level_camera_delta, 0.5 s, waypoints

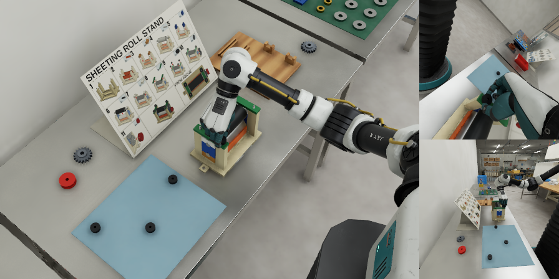R 30 1084 759, 0 100 0, -46 0 -89, 9, tips 16 31 123, 17 66 125, 7 43 69, -10 41 61, -21 39 56. Base. Camera 1233, 0 82 57, 100 0 0

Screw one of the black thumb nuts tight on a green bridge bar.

R503498500500602500491t502520493i502481494m500501494r499501495l500501496 B500500500
